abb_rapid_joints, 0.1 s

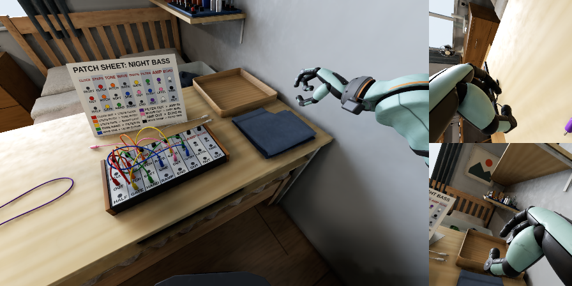R joints 35 70 -1 122 76 -54 62, 546 -240 1097, 44 52 -73, 84 5 55, 13, tips 14 22 91, 14 57 91, 5 37 62. L joints 111 106 -129 89 -141 67 -144, 417 691 928, -32 36 -88, -74 -67 0, 12, tips 14 -22 91, 15 -57 92, 5 -37 62. Torso joints 201. Base. Head -3 38. Camera 171 -5 1320, 67 -4 -74, -5 -100 1
T_ROB_R: MoveAbsJ [35.1,69.7,-1.2,121.9,76.4,-54.4,61.5], vmax, fine, tool0;
T_ROB_R: g_MoveTo 12.7;
T_ROB_R: Set_thumb [14.2,21.7,90.7];
T_ROB_R: Set_index [14.2,57.3,91.3];
T_ROB_R: Set_middle [5.2,36.8,62.2];
T_ROB_L: MoveAbsJ [111.4,105.6,-128.8,88.8,-140.7,66.9,-143.9], vmax, fine, tool0;
T_ROB_L: g_MoveTo 12.4;
T_ROB_L: Set_thumb [14.2,-21.8,90.9];
T_ROB_L: Set_index [14.8,-57.1,91.8];
T_ROB_L: Set_middle [5.2,-36.5,62.4];
Set_torso [201.0];
Set_base [0.0,0.0,0.0];
Set_head [-2.7,37.5];

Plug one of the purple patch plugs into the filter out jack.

T_ROB_R: MoveAbsJ [35.3,69.7,-1.3,122.2,76.1,-54.7,62.0], vmax, fine, tool0;
T_ROB_R: g_MoveTo 12.9;
T_ROB_R: Set_thumb [13.9,21.5,90.0];
T_ROB_R: Set_index [13.9,57.1,91.2];
T_ROB_R: Set_middle [5.2,36.9,62.4];
T_ROB_L: MoveAbsJ [111.2,105.6,-128.8,88.6,-140.4,66.5,-143.9], vmax, fine, tool0;
T_ROB_L: g_MoveTo 12.0;
T_ROB_L: Set_thumb [14.1,-21.9,90.9];
T_ROB_L: Set_middle [5.2,-36.6,61.8];
Set_base [15.0,-40.0,3.5];
Set_head [-2.6,37.5];
